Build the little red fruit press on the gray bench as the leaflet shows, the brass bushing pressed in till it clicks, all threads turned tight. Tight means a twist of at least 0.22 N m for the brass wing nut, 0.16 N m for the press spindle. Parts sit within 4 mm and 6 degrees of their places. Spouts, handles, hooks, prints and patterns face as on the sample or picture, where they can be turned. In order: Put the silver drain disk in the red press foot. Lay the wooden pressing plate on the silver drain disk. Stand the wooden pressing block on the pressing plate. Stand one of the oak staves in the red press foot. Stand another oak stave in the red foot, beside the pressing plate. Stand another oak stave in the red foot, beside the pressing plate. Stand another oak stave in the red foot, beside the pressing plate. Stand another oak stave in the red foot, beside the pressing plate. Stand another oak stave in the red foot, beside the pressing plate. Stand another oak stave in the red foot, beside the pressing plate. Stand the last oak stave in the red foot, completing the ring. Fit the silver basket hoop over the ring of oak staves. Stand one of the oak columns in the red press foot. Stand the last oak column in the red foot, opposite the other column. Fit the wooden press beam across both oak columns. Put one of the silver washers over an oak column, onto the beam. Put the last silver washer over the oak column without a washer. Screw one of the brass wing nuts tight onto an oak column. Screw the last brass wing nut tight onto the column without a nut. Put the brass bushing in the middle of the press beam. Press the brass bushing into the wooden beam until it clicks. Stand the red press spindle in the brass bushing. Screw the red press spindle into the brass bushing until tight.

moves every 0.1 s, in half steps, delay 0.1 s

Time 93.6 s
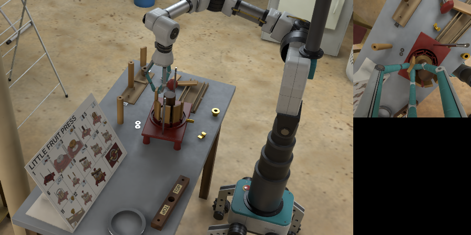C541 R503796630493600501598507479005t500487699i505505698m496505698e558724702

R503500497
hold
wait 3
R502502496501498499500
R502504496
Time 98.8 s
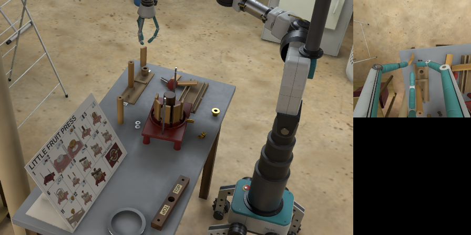C541 R484807741496600505557506418028t500480700i518511700m482511700e577735734

R503514500503502500500
hold
hold
hold
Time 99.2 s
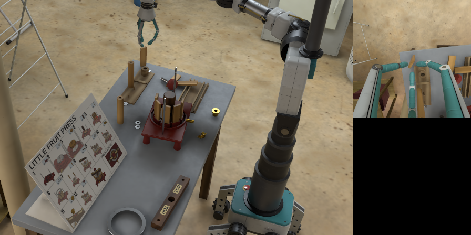C541 R484809741496600506556507417028t500480700i518511700m482511700e577736734

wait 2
R502514496499496501500
R502532496499494501500t500503500i497498500m503498500
R502544496t500506500i496497500m505497500
R500544497i496497500
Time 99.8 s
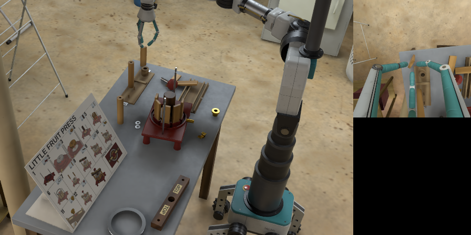C541 R484813741496600505558507419025t500481700i516510700m484510700e577738735

R502530496t500506500i496497500m505497500
Rt500506500i495498500m505497500
R503502497t500501500i495497500m505497500
R503500497i495497500m501499500
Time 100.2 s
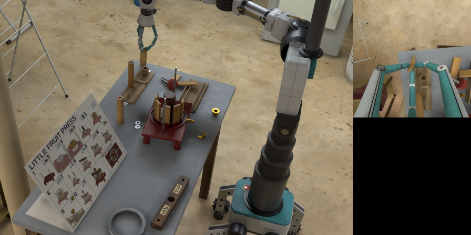C541 R484818741496600505558507419013t500487700i511508700m489507700e577740735

Ri495496499m500499499
Ri495496499
Rt500504499i498498499m503497499
Rt500509497i494495497m509494497
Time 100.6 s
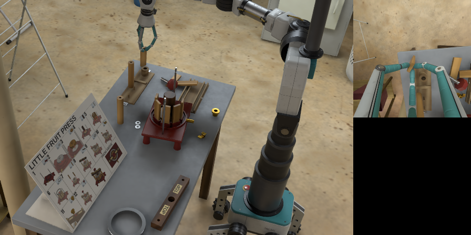C541 R484818741496600505558507419011t500485700i507505700m490506699e577740735

Rt500513495i490492495m513492495
Rt500513495i487491494m513491494
hold
hold
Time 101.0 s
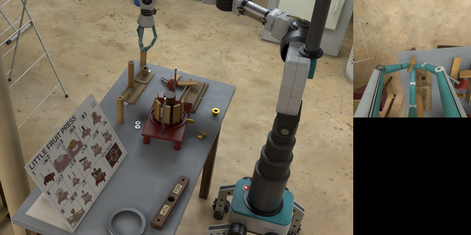C541 R484818741496600505558507419005t500487699i505505699m495505698e577740735

R502482496501498501500
R503466492501496501500
R503446473500488500500
R501432448501482499500
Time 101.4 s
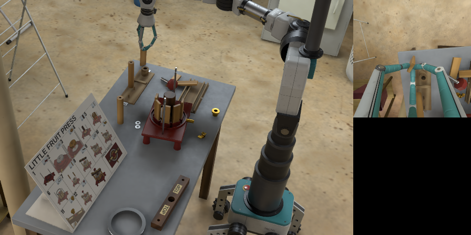C541 R484815740495600505559507420005t500487699i505505699m495505698e577738735

R502420414500470497500e491458484
R506414386500462497500
R514412368499454499500
R520416359499448499500
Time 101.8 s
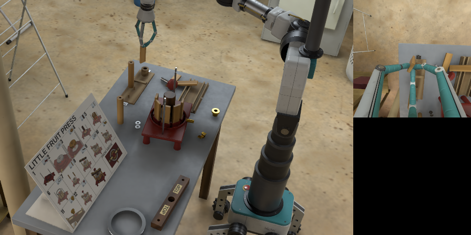C541 R484803727495600505572507431005t500487699i505505699m495505698e576731733

R527422355499444499500
R533426353499440499500
R542430353499438499500
R550434353499436499500
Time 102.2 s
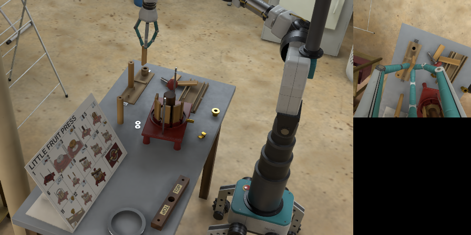C541 R488790703495600503590506458005t500487699i505505699m495505698e575725731

R556436354499436499500
R563440355499434499500
R568444358500436500500
R575448360500436500500
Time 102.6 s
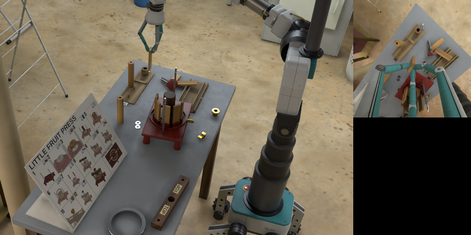C541 R496780679494600500600506494005t500487699i505505699m495505698e574720727

R582452362500438500500e490472474
R589456364499440501500
R596462368499446501500
R601474377500450500500
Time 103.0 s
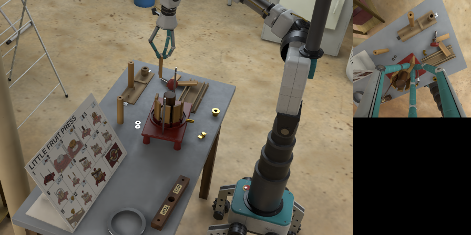C541 R510772656493600499596507529005t500487699i505505699m495505698e572715722

R595486394500458500500
R584502412499466499500
R565518438499476499500
R541536462499484499500
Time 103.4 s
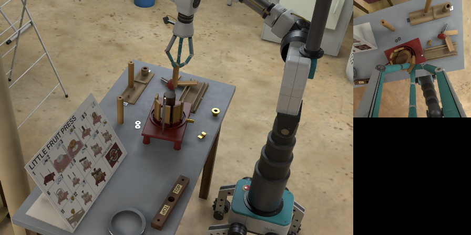C541 R525771638494600497586507551005t500487699i505505699m495505698e569714718

R521560481
R509582492
R504598496
R503600497e495544513
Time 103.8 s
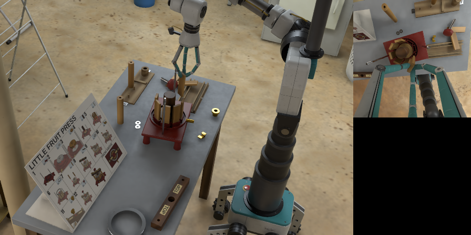C541 R528783635494600496583507555005t500487699i505505699m495505698e568720719

R503582497e497536511
R501560499e495528510
R501534499
hold
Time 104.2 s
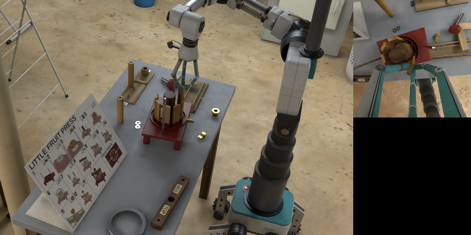C541 R528795635494600496583507555005t500487699i505505699m495505698e567725719

hold
hold
R502498496
hold
hold
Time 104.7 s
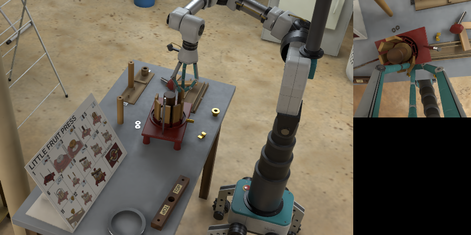C541 R528796635494600496583507555005t500487699i505505699m495505698e567725720

R500500497
R497504497501498499500
R497508497
R499510496501498499500
R500512497
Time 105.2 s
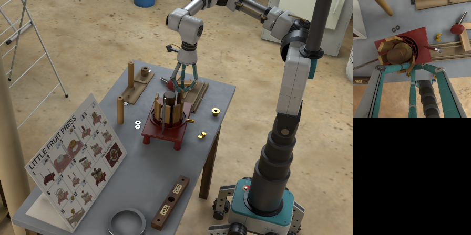C541 R528797635495600497583506556005t500487699i505505699m495505698e566726719

R500512497
R501512499
R503512497
R503514497
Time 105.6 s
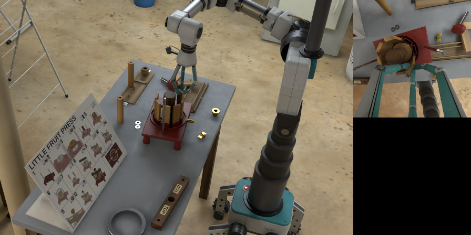C541 R528800635495600497583506556005t500487699i505505699m495505698e566727719

R502514496
R500514497
R500512497t500509497i492492496m508493496
R501510499t500504499i497497499m503497499
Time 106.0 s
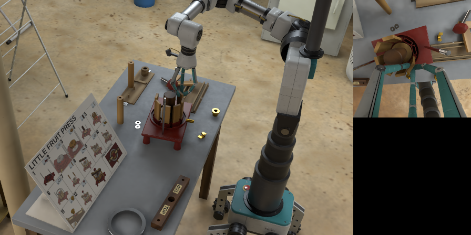C541 R528803635495600497583506556005t500487699i505505699m495505698e566729719

R503506497t500499500i501500500m499500500
Rt500499500i501501500m499501500
Rt500499500i502501500m498501500
R500500497t500498500i502501500m498501500
Rt500497500i503501500m497501500
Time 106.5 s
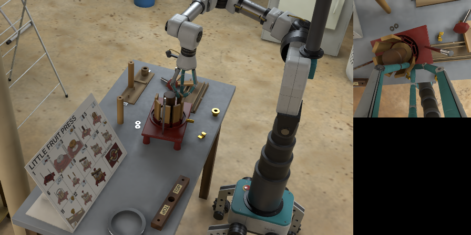C541 R528803635495600497583506556010t500485700i506507699m493507698e566729719

Rt500497500
Rt500497500
hold
hold
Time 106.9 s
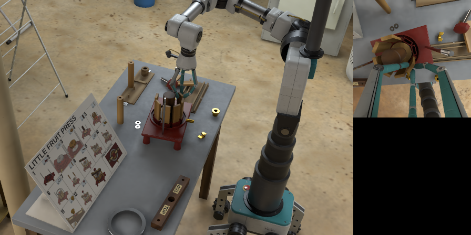C541 R528803635495600497583506556015t500482699i509508699m491508699e566729719

R501490499
R501476499
R501456499500498500500t500493500i507504500m493503500
R503440500500492500500t500489500i513506500m487506501
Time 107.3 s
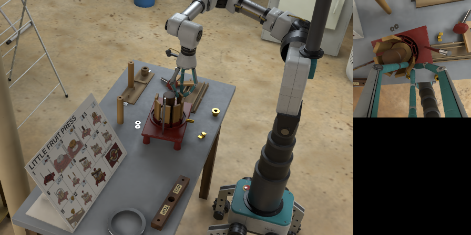C541 R528800635495600497583506556018t500480699i510509699m490508699e566728719

R507434510501482499500t500486500i517508500m483508501
R513438532503468500500t500491500i513505500
R522450559503450500500t500497500m493503500
R532466590503428500500
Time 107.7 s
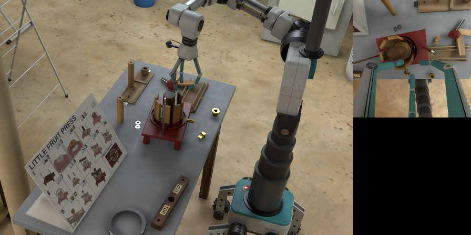C541 R529791640496600497573505568052t500466699i528516699m473516699e569724723

R538482612503410500500
R542498622503394500500
R542512622503386500500e587534594
R539522619503382500500e590534586
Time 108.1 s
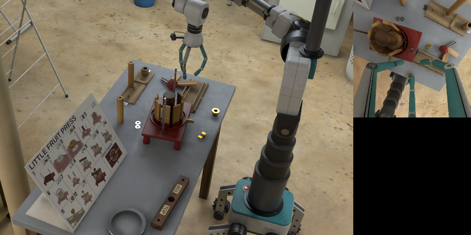C541 R536789659497600496525505597052t500467699i528516699m472516699e582728738

R538530615503382500500e590538580
R536538611503382500500e592544573
R538548609501382501500e592550565
R534554608501382501500e597544561
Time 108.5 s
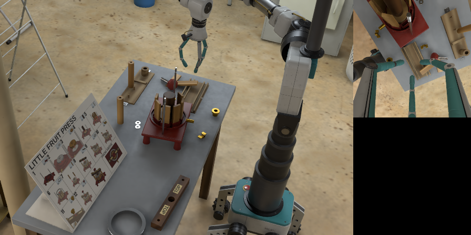C541 R542796678499600495460504591052t500467699i528516699m472516699e597735750

R535566603500382503500e598544554
R534584599500384503500e597544547
R529594585499394501500
R521596562501412501500
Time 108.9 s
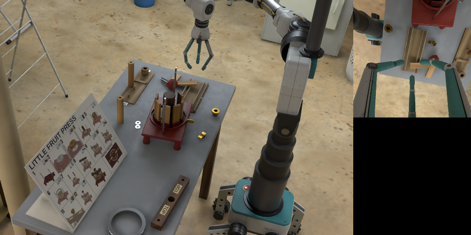C541 R548810697502600494409504542052t500467699i528516699m472516699e612742758

R515586537501436501500
R508566517501462501500
R503544506500480500500
R500522500
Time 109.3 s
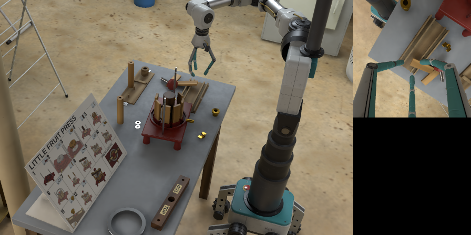C541 R550821701502600495402503521052t500467699i528516699m472516699e617747760

R500510497
hold
hold
hold
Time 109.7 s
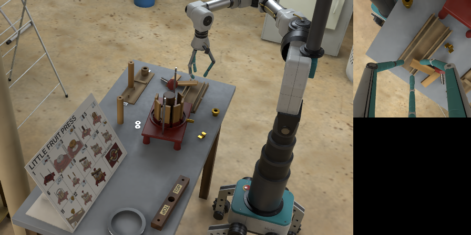C541 R549823701503600495402504519052t500467699i528516699m472516699e617747760

hold
hold
R502510496
R503526494
R504548496
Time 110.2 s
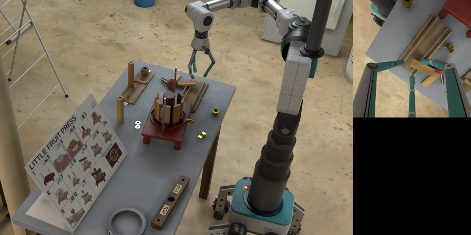C541 R549824700503600495402504519052t500467699i528516699m472516699e616748760

R504558496t500503500i498499500m502499500
R504556496t500508500i493496500m507496500
R503544494t500512500i490494500m510494500
R502528496t500502500i497499500m503498500
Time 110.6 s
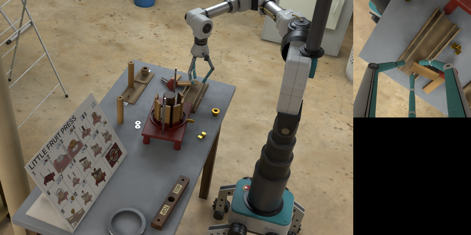C541 R550834700503600495402504520037t500475699i522513699m478513699e616752759

Rt500504499i495497499m506497499
Rt500504499i495497499m506497499
Rt500506499
Rt500501501i502501501m498501501
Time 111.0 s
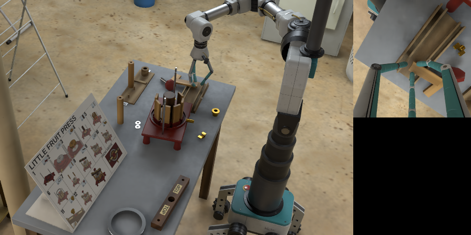C541 R550835700503600495402503520027t500481698i519510699m483509699e616752759

Rt500501500i496499499m503499499
Rm504498499
Rt500503499i494497499m506497499
hold
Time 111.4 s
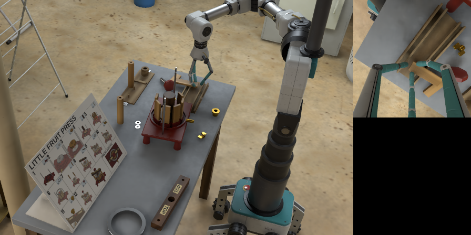C541 R550835700503600495402503520026t500482698i519510699m483509699e616752759

Rt500501500i494498499
Rt500497501i498501500m500502500
Ri498502500m500503500
hold
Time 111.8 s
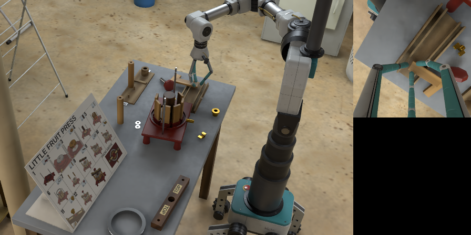C541 R550835700503600495402504520028t500480699i519510700m482510699e616752759

Ri498501500m500502500
hold
hold
Ri498500500m501501500
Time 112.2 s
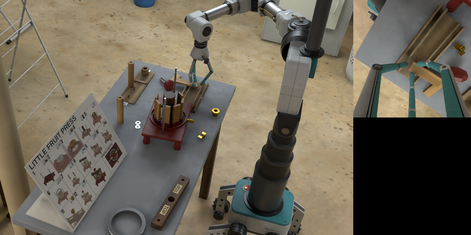C541 R550835700503600495402503520029t500480699i518510700m481510699e616752759

hold
Rm502501500
hold
Ri497500499
hold
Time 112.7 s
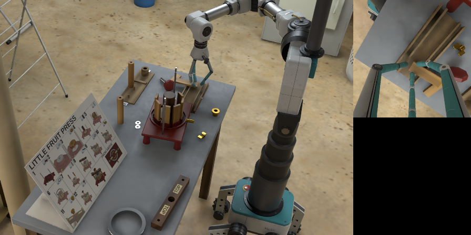C541 R550835700503600495402503520029t500480699i518510700m482511700e616752759

hold
Rm502500500
hold
Rm503500500
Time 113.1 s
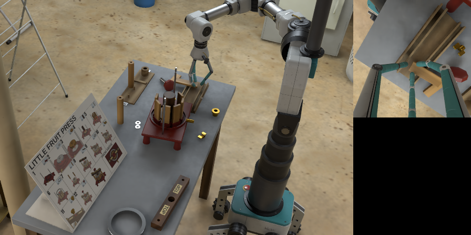C541 R550835700503600495402503520029t500480699i518510700m482511700e616752759

hold
hold
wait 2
Ri496499499m503500499
hold
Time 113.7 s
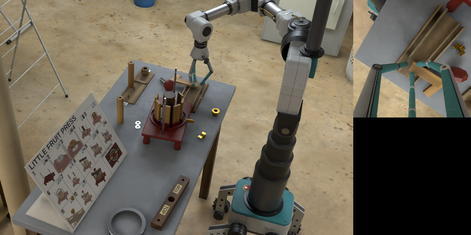C541 R550835700503600495402503520029t500480699i518511700m482511700e616752759

hold
R509490495m503499499
R514480495
R512466495
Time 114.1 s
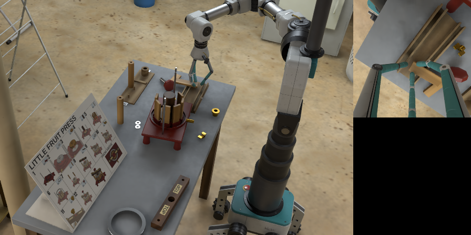C541 R551834700502600495402503519028t500480699i518510700m482510699e617752759

R504458499
R496452498i495499499m504499499
R492452500i500499500m501500500
R489452500i502500501m498500501e494478500
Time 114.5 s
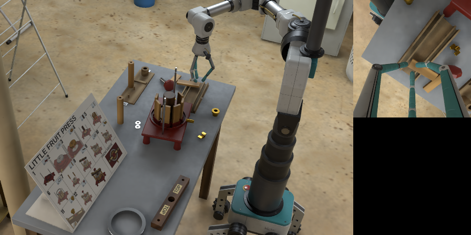C541 R551827700502600495402503519024t500480699i514510699m485510699e617750760

R487454501i503501501
R484454501
R482454501
R482456501i501500500
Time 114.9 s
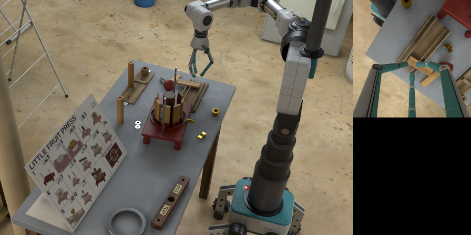C541 R548820701503600495402504520027t500480699i517510700m483510700e615746759

R479458501
R477460502
R474462502
R472464502
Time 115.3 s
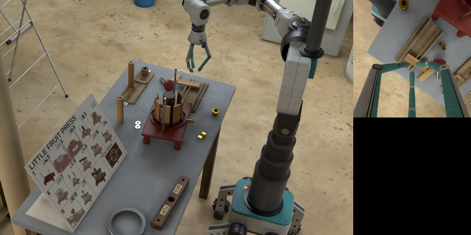C541 R544814701503600495402504519027t500480699i518510700m483510700e613744758

R474470502
R483480499
R492488500
R499494499
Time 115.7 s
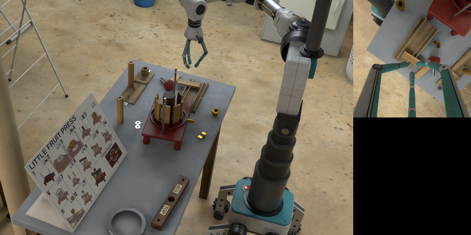C541 R541810702503600495402504519027t500480699i518510700m483510700e610743757

hold
hold
R507508496501502499500t500497500i502501500m497502500
R516522494502502496500t500492500i507504500m492505500
R529542490502504493500t500488500i510506500m489506500
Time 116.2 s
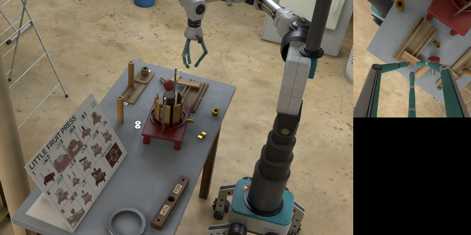C541 R541811702503600495402504520034t500476699i520511700m480512700e610743757

R536556489503504489500m492505500
R540564488502504487500i505503500
R539562486502504487500
R535552487503504489500
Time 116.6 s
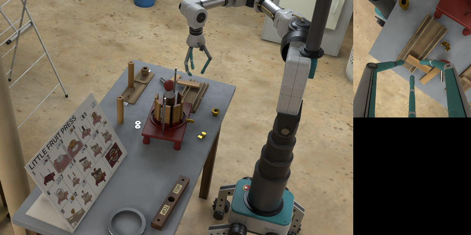C541 R548821700510599496403510522052t500467699i528516700m472516700e610747757

R526538490
R516522494
hold
R503502497
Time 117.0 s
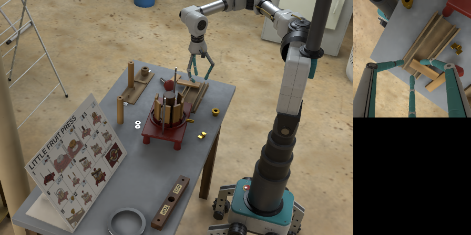C541 R551827699513599497404513524053t500467699i529517700m472516700e610749757

hold
hold
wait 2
R503510497
R506522497501500499500e504506502
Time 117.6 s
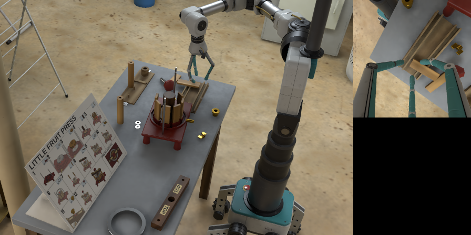C541 R551828699513599497404513524053t500467699i529517700m472516700e610750757

R507540496e504512502
R509548495e503514500
R507546496
R506536497
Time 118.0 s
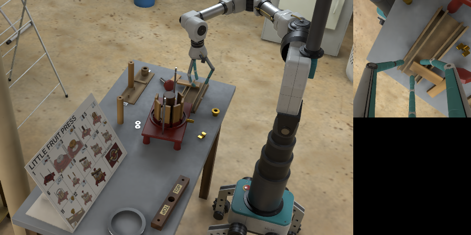C541 R552834699514599498404514524053t500467699i529517700m472516700e610752757

R504522496
R504512496
hold
hold
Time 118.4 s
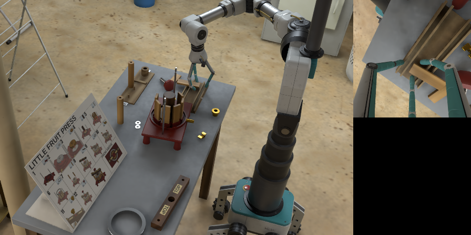C541 R553838699514599498404514524053t500467699i529517700m472516700e610753757

hold
Rt500505500i495497500m505497500
Rt500511500i490494500m510494500
Rt500511500i490494500m510494500
Rt500503499i494497498m505497498
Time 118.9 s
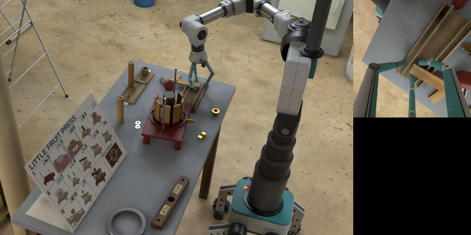C541 R553838699513599498404514524035t500477699i521512700m479512700e610753757

Rt500501499i495498498m505498498
hold
hold
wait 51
R500484497
